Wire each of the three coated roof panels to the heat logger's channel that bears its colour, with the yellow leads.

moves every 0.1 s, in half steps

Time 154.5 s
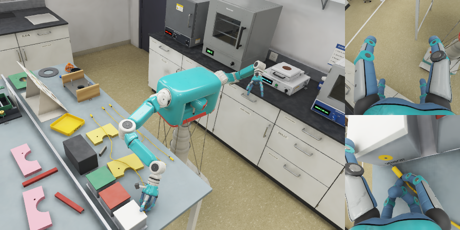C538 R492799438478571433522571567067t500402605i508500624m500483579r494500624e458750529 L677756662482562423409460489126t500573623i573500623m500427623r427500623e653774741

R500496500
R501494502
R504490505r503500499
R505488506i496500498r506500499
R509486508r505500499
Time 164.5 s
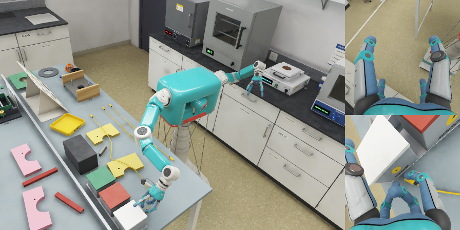C538 R492789434447572455555569547067t500402605i515500623m500483579r482500624e482751520 L677756662482562423409460489126t500573623i573500623m500427623r427500623e653774741

Ri499500501r505500500
Ri498500500
hold
hold
R503500510500490500500
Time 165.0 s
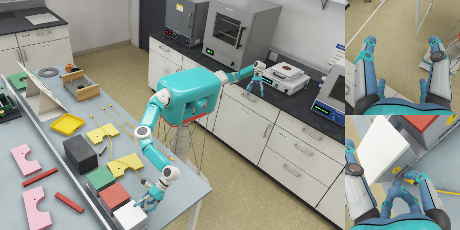C538 R492789434447572455555569547067t500402605i514500623m500483579r486500624e482751520 L677756662482562423409460489126t500573623i573500623m500427623r427500623e653774741

R506502521498478501500i499500500
R504502525498470501500
R504502522500470500500
R505502519500470500500
R505502519499472498500
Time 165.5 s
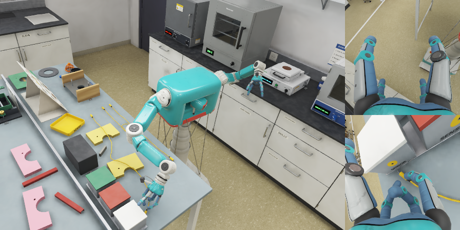C538 R494790438457571444543570557067t500402605i513500623m500483579r486500624e468751524 L677756662482562423409460489126t500573623i573500623m500427623r427500623e653774741

R503502520499472498500
R503502520500472500500
R504504522500472500500
R506504521500474500500
R504502515500484500500
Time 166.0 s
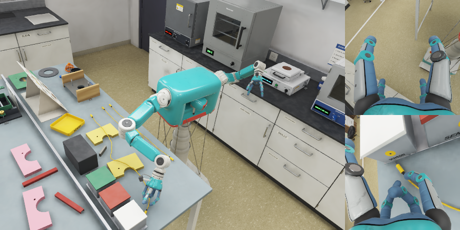C538 R496792444475571434525571566067t500402605i513500623m500483579r487500624e457747530 L677756662482562423409460489126t500573623i573500623m500427623r427500623e653774741

R502500506500494500500
R501498502
hold
hold
R495506487500498500500
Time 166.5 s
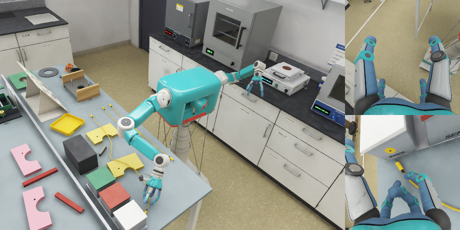C538 R496792445476571433524571567067t500402605i513500623m500483579r487500624e456747530 L677756662482562423409460489126t500573623i573500623m500427623r427500623e653774741

R489516473
R490520475500498500500
R493516485
R496510495
R499502498
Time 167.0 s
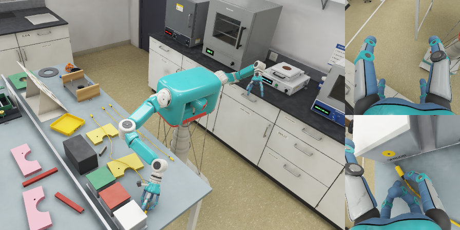C538 R494797440477571433523571567067t500402605i513500623m500483579r487500624e458749529 L677756662482562423409460489126t500573623i573500623m500427623r427500623e653774741

hold
hold
hold
R499502498
R498506497
R496508495
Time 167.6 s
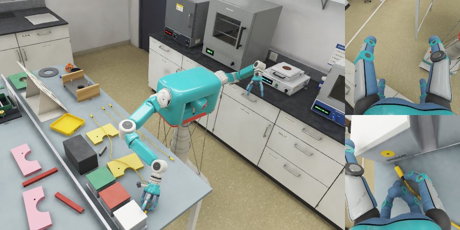C538 R494798439477571433523571567067t500402605i513500623m500483579r487500624e459750529 L677756662482562423409460489126t500573623i573500623m500427623r427500623e653774741

R496506495
R498504497
hold
hold
R500498500
hold
hold
Rr500500499
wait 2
Ri495500500r505500500
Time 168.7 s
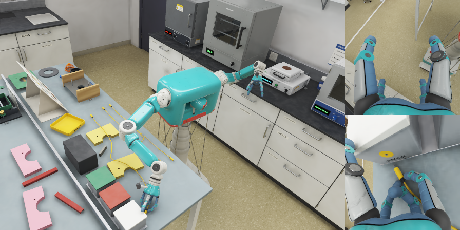C538 R494799438477571433523571567067t500402605i513500623m500483579r487500623e459751529 L677756662482562423409460489126t500573623i573500623m500427623r427500623e653774741

hold
hold
hold
Rr501500500
Ri498500499r501500500
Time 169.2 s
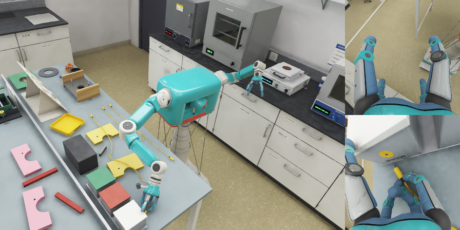C538 R494799438477571433523571567067t500402605i509500624m500483579r491500623e459751529 L677756662482562423409460489126t500573623i573500623m500427623r427500623e653774741

Rr502500500
Ri497500498r503500500
Ri497500498r503500499
Ri496500498r504500499
Rr504500497
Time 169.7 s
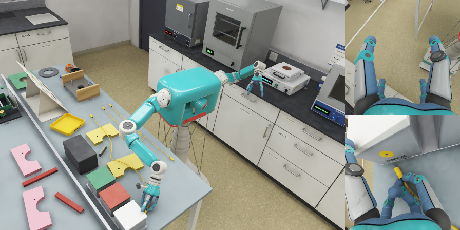C538 R494799438477571433523571567067t500402605i508500623m500483579r491500624e459751529 L677756662482562423409460489126t500573623i573500623m500427623r427500623e653774741

hold
Ri497500499r503500497
R500496500r502500497
R500494500
R501490502
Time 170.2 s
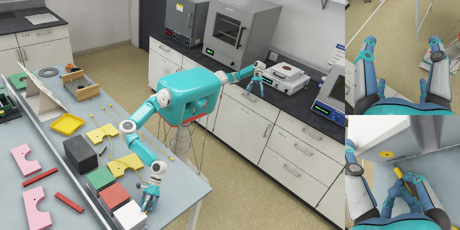C538 R494799438477571433522571567067t500402605i508500623m500483579r492500622e459751529 L677756662482562423409460489126t500573623i573500623m500427623r427500623e653774741

R504488505i501500500r499500502
R508486507r499500503
R508484507
R504488505
hold
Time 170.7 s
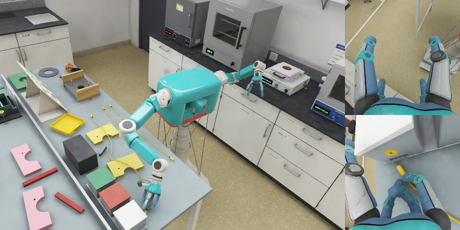C538 R495796440477571433523571567067t500402605i508500623m500483579r492500624e459750529 L677756662482562423409460489126t500573623i573500623m500427623r427500623e653774741

Rr500500499
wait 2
R494504499
R490512497
R492512496
R496508495
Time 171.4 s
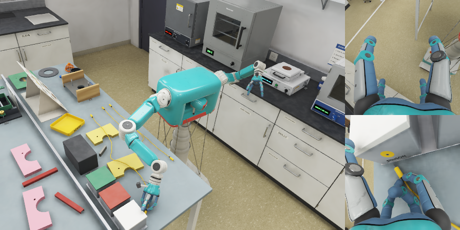C538 R494798439477571433523571567067t500402605i509500623m500483579r492500623e459750529 L677756662482562423409460489126t500573623i573500623m500427623r427500623e653774741

R499504496
R499502498
hold
Ri499500500
Rr500500501
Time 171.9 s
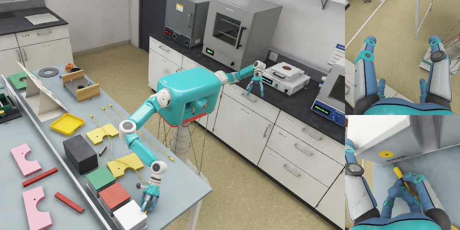C538 R494799438477571433522571567067t500402605i509500623m500483579r491500623e459751529 L677756662482562423409460489126t500573623i573500623m500427623r427500623e653774741

Ri498500501r501500501
hold
Ri498500500
Ri496500499r504500499
Ri495500497r506500497
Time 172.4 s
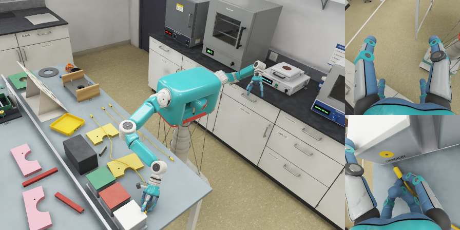C538 R494799438477571433523571567067t500402605i508500624m500483579r492500624e459751529 L677756662482562423409460489126t500573623i573500623m500427623r427500623e653774741

Ri494500496r508500496
Ri494500495r508500494
Rr508500494
Ri493500495r508500494
hold
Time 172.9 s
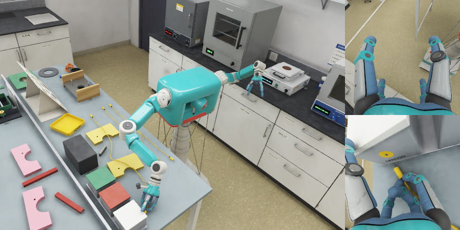C538 R494799438477571433522571567067t500402605i508500623m500483579r493500622e459751529 L677756662482562423409460489126t500573623i573500623m500427623r427500623e653774741

hold
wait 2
R500496500
R501494502
R502490503
R504486505
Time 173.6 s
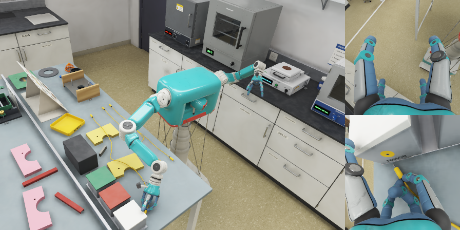C538 R494798439477571433523571567067t500402605i508500622m500483579r493500622e459751529 L677756662482562423409460489126t500573623i573500623m500427623r427500623e653774741

R505486506
R506486508
R504488505
hold
hold
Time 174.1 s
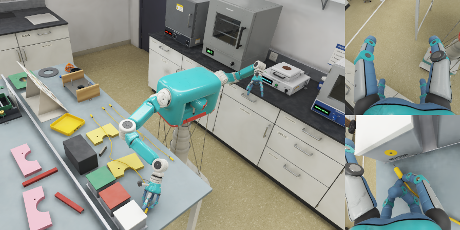C538 R495796440477571433523571567067t500402605i508500622m500483579r493500622e459750529 L677756662482562423409460489126t500573623i573500623m500427623r427500623e653774741

R500498500
hold
hold
Ri501500502r498500503
hold
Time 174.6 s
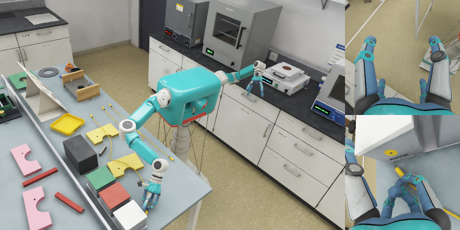C538 R495796440477571433523571567067t500402605i507500623m500483579r494500623e459750529 L677756662482562423409460489126t500573623i573500623m500427623r427500623e653774741

Rr498500502
Ri508500500r492500500
Ri508500500r492500500
hold
hold
Rr498500500
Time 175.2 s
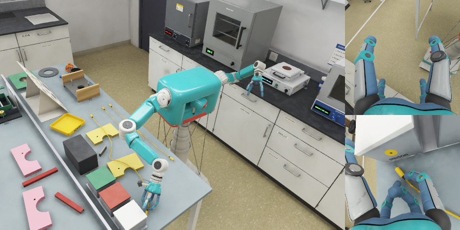C538 R495796440477571433523571567067t500402605i515500623m500483579r486500623e459750529 L677756662482562423409460489126t500573623i573500623m500427623r427500623e653774741

hold
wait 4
R498498497500490500500
R495500494500482500500
R492500493502480499500
R494500492502482499500
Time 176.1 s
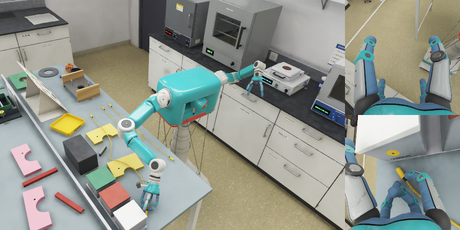C538 R495796439483571431517571569067t500402605i515500623m500483579r485500623e457749530 L677756662482562423409460489126t500573623i573500623m500427623r427500623e653774741

hold
hold
hold
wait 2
R499504496
R498508491
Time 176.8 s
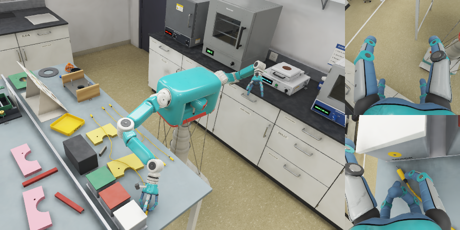C538 R494797437487571431513570570067t500402605i515500623m500483579r485500623e456748531 L677756662482562423409460489126t500573623i573500623m500427623r427500623e653774741

R500508490
R499506493
R499504496
hold
hold
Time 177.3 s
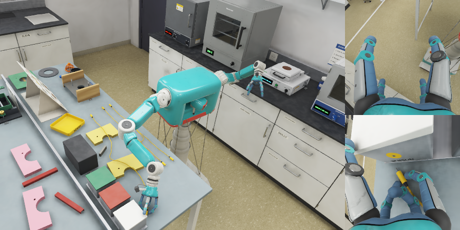C538 R494799435487571431513570570067t500402605i515500623m500483579r485500623e458750530 L677756662482562423409460489126t500573623i573500623m500427623r427500623e653774741

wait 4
Ri494500500r506500500
hold
Ri494500500
hold
Ri494500499r506500499
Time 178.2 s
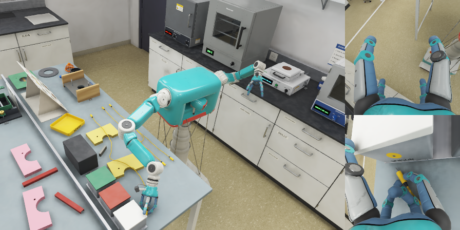C538 R494799435487571431513570570067t500402605i511500624m500483579r489500624e457750530 L677756662482562423409460489126t500573623i573500623m500427623r427500623e653774741

Ri492500497r508500498
Ri490500496r510500497
Ri489500494r512500495
Ri488500493r513500493
Rr512500493
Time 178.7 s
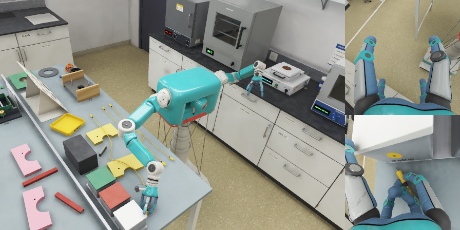C538 R494799436487571431513570570067t500402605i510500624m500483579r490500625e457750530 L677756662482562423409460489126t500573623i573500623m500427623r427500623e653774741

hold
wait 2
R500496500
R502492503
R503488508
R499486518497504500500e489482506
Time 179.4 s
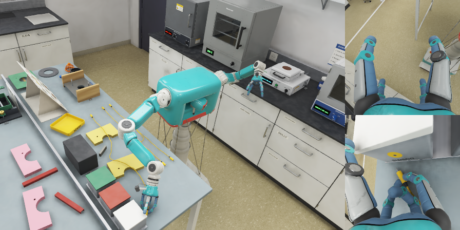C538 R495798436487571431513570570067t500402605i510500624m500483579r490500624e457749530 L677756662482562423409460489126t500573623i573500623m500427623r427500623e653774741

R493488531498512501500
R488488530500522500500
R488492527500530500500
R488494520500534500500
R488496517500536500500
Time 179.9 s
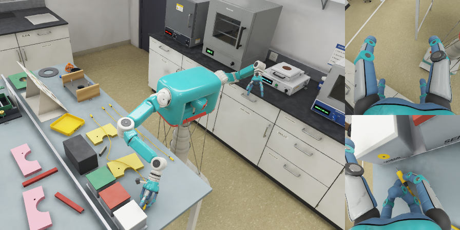C538 R492796443475571434525571566067t500402605i510500624m500483579r490500624e457748530 L677756662482562423409460489126t500573623i573500623m500427623r427500623e653774741

R485496517500536500500
R484498515500534500500
R483498514500534500500
R480500510500534500500
R477502510501534502500
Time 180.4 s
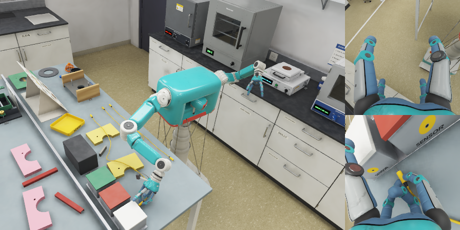C538 R487796447454571447547570553067t500402605i510500624m500483579r490500624e461750528 L677756662482562423409460489126t500573623i573500623m500427623r427500623e653774741

R477502510501530502500
R487500505500518500500
R494498502
hold
hold
hold
